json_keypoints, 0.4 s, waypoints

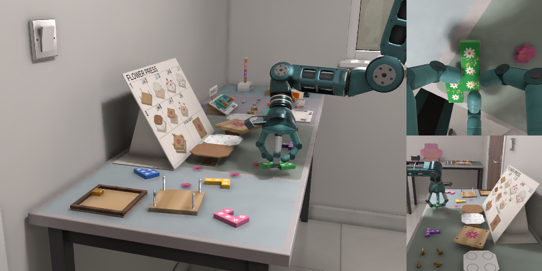R 393 17 29, 1 0 -100, 4 -100 0, 25, tips 0 -25 137, 14 8 136, -18 11 136. Base. Camera 323 1214 449, 22 -94 -28, -97 -23 1
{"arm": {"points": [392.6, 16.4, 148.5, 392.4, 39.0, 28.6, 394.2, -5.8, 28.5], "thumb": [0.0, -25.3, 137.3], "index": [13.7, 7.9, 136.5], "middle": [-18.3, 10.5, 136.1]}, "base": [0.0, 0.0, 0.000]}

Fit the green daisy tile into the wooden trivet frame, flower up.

{"arm": {"points": [378.5, 26.5, 246.4, 400.7, 44.0, 128.8, 400.7, 13.3, 128.3], "thumb": [0.0, -12.2, 129.3], "index": [2.7, -0.1, 127.5], "middle": [-6.3, 1.5, 128.2]}}
